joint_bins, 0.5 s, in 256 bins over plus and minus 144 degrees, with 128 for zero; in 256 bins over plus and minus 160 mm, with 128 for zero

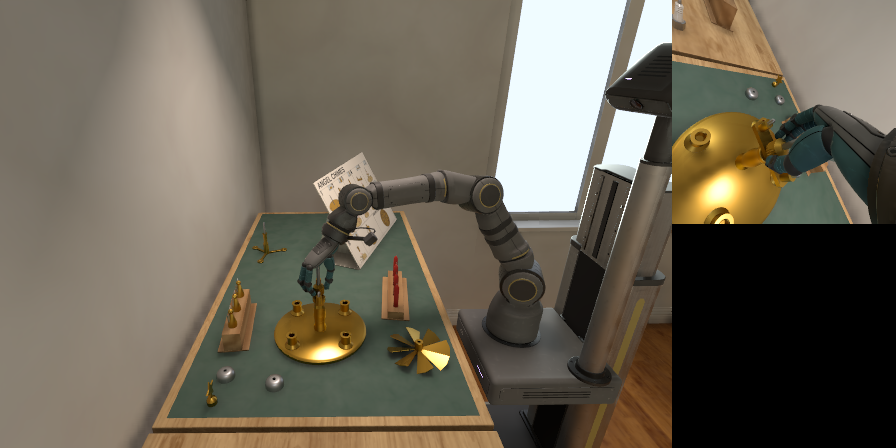R joints 20 24 37 73 -4 53 -19, 576 111 928, -1 -2 -100, 86 50 -2, 24, tips 13 21 105, 20 58 105, 5 57 105. Torso joints 351. Base. Camera 533 860 1414, 0 -92 -40, -100 0 -1

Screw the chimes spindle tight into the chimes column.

128 128 128 128 129 128 127 65 128 127 128 128 124 129 128 129 128 128 128 128 128
